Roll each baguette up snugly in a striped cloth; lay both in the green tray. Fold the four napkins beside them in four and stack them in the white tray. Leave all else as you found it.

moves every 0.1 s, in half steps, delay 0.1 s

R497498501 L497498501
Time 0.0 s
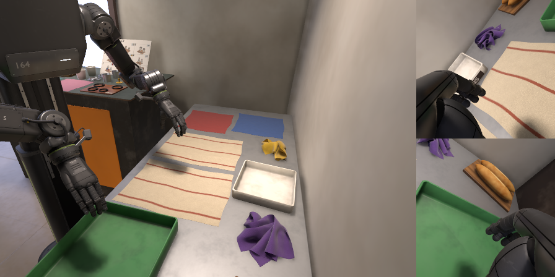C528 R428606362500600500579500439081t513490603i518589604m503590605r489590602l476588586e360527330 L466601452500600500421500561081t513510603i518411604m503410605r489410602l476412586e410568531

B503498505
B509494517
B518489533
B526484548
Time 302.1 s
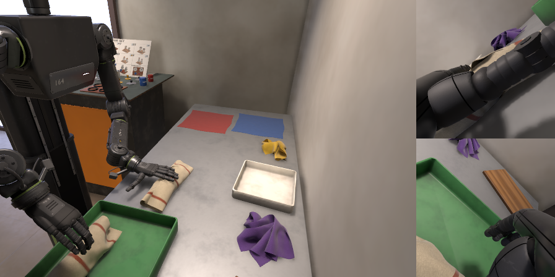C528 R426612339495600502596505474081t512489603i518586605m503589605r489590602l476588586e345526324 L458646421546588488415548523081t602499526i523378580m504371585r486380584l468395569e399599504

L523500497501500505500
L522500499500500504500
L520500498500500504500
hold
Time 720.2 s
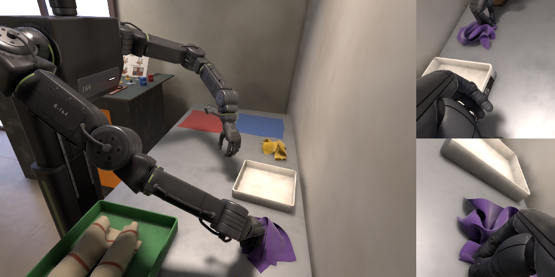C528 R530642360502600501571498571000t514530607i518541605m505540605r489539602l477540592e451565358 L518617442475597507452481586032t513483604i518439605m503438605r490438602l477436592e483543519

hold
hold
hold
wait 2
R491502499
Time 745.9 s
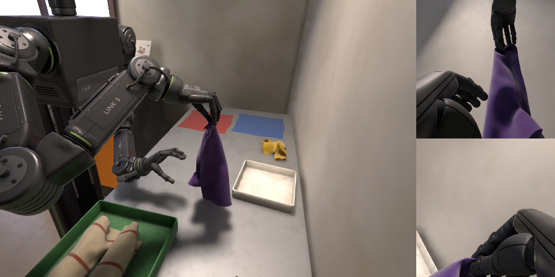C528 R504560388543590508588456516000t514532606i518542605m505540606r489539602l477539592e425562325 L478608398587521456464589471071t512502604i518419605m503419605r490419602l477420590e411599480

hold
hold
hold
L500500504
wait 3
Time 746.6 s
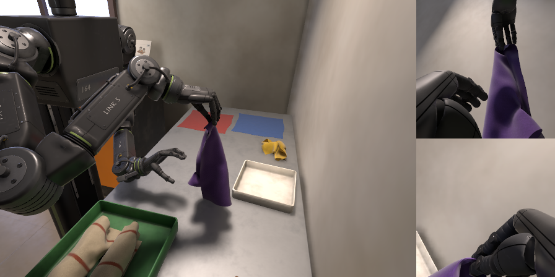C528 R504560388543590508588456516000t514532606i518542605m505540606r489539602l477539592e425562325 L478608399587521456464589471071t512502604i518419605m503419605r490419602l477420590e411599481

hold
L501498503499500497500t500506500i500494500m500494500r500494500l500494497
R500496504 L501496503t500508499i500492500m500491500
R502492508 L501494505500500496500i500494499r500494500l499494497
R504488509 L503492506499500495500r500496500
R505486512 L505488508500500493500l500498499
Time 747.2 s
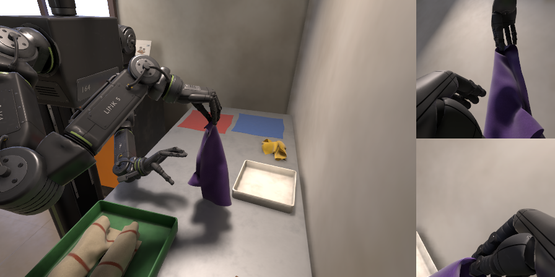C528 R505559389543590508588456516000t514532606i518542605m505540606r489539602l477539592e426562325 L478607399587520456465589471081t512509604i518412605m503411605r490413602l477414587e411599481

R505482515 L507486509498500492500
R508480518e525486505 L509482512499500490500
R508476521e530476504 L511480513499500490500
R512472523e534466501 L512478514498500487500
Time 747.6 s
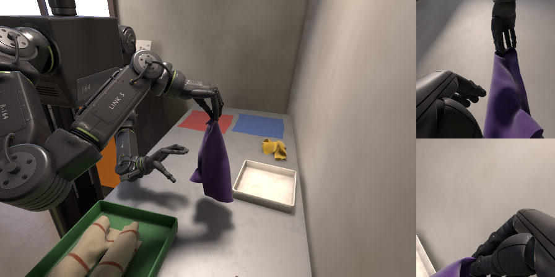C528 R506557390543590508588456516000t514532606i518542605m505540606r489539602l477539592e429561327 L479605400588516456469590471081t512510603i518412605m503410605r490410602l477412586e413599482

R512470523e535458500 L512476514499500486500
R514468524e535452500 L514474515499500486500
R514468524e535450500 L514474515499500486500
R514468524e534448501 L513474517497502485500
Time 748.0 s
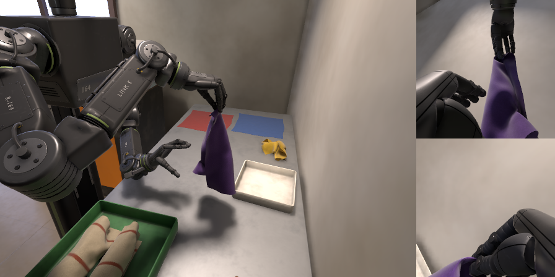C528 R508552394543590507589456516000t514532606i518542605m505540606r489539602l477539592e435555327 L482601402589509456475592470081t512510603i518412605m503410605r490410602l477412586e415600484

R512468523e531448502 L513476517498502483500
R511470525e528452503 L514476515499500486500
R510472522e525460505 L512476514499500486500
R509476519e522466506 L511478513500500488500
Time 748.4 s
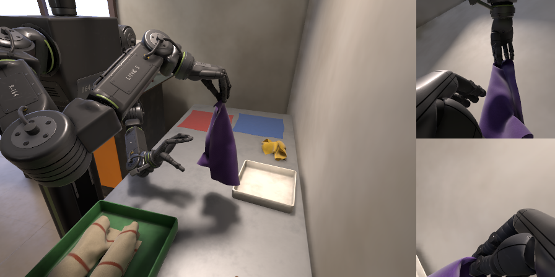C528 R511547398543590507588456516000t514532606i518542605m505540606r489539602l477539592e440546327 L484597404589501455483594470081t512510603i518412605m503410605r490410602l477412586e419600486

R507478516e518468506 L510482511499500490500
R505480515e513470501 L508486510498500492500
R505484512e511474502 L505488508500500493500
R504488509e510476503 L503492506500500493500
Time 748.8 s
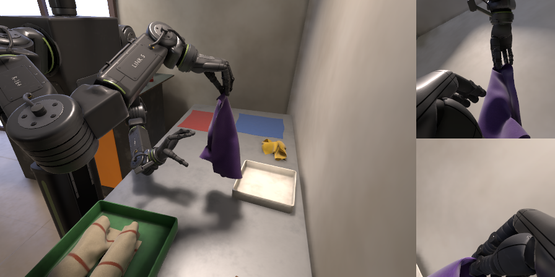C528 R512544400543590507588456516000t514532606i518542605m505540606r489539602l477539592e444540328 L486594406589496455489595470081t512510603i518412605m503410605r490410602l477412586e421599488

R500490507e505478499 L502492504
Re503484499 L501496503
R498496503
hold
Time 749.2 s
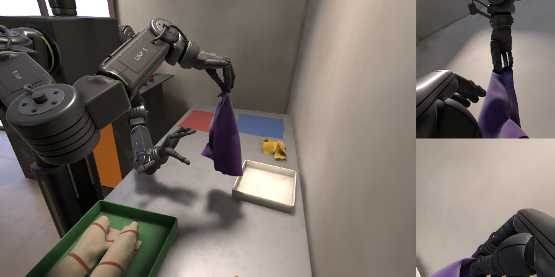C528 R513542402543590507589456516000t514532606i518542605m505540606r489539602l477539592e445537328 L487592407589493455492595469081t512510603i518412605m503410605r490410602l477412586e423599488

hold
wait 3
R498498503
hold
hold
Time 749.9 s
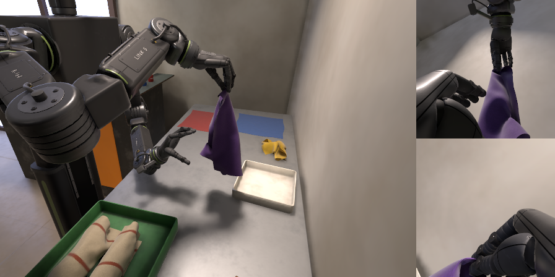C528 R513542402543590508588456516000t514532606i518542605m505540606r489539602l477539592e445536328 L487592407589493455492595469081t512510603i518412605m503410605r490410602l477412586e423599488

hold
hold
hold
hold
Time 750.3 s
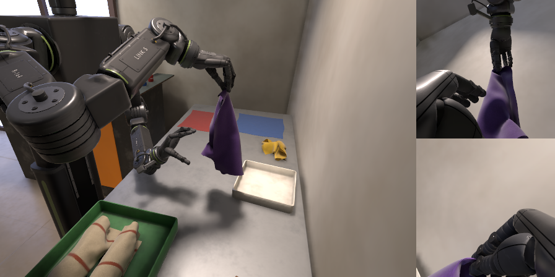C528 R513542402543590507588456516000t514532606i518542605m505540606r489539602l477539592e445536328 L487592407589493455492595469081t512510603i518412605m503410605r490410602l477412586e423599488

hold
L500498500
L503498499
L509498496
L513498494
L519498491e507502483
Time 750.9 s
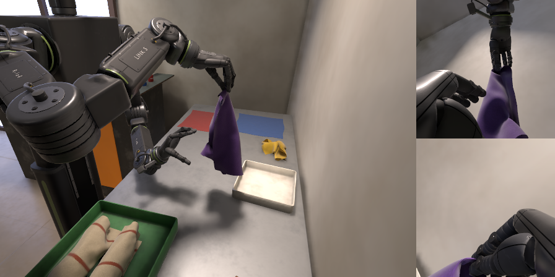C528 R513542402543590507588456516000t514532606i518542605m505540606r489539602l477539592e445536328 L488592406589493455492595469081t512510603i518412605m503410605r490410602l477412586e423599488

L525498489
L529498487
L530498485
L530498485
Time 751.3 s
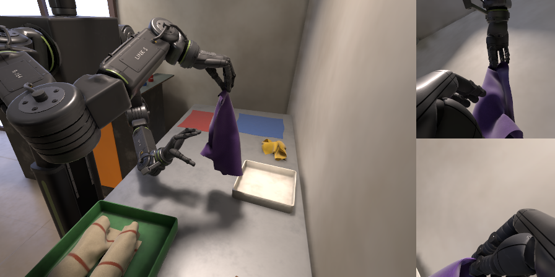C528 R513542402543590507588456516000t514532606i518542605m505540606r489539602l477539592e445536328 L492592404589493455492595469081t512510603i518412605m503410605r490410602l477412586e425599485

L529498487
L526498487
L519498491
L514498492
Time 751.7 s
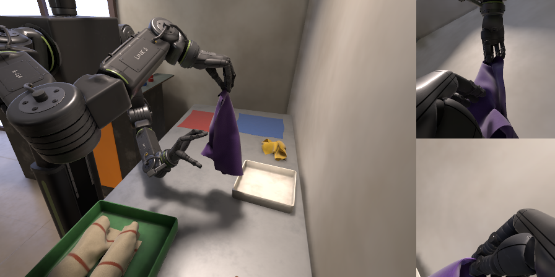C528 R513542402543590507588456516000t514532606i518542605m505540606r489539602l477539592e445536328 L497592402589493455492595469081t512510603i518412605m503410605r490410602l477412586e429599481

L509498496
hold
hold
hold
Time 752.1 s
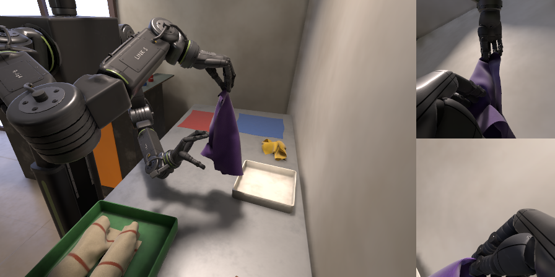C528 R513542402543590508588456516000t514532606i518542605m505540606r489539602l477539592e445536328 L499592401589493455492595469081t512510603i518412605m503410605r490410602l477412586e430599480

Lt500498501i500503501m500503500r500503500l500502501
Lt500496501i500505501m500505500r500505500l500503502
Lt500495501i500504500r500505500
Lt500495501i500502500m500505500r500505500
Li500499499m500505500r500505500l500503502
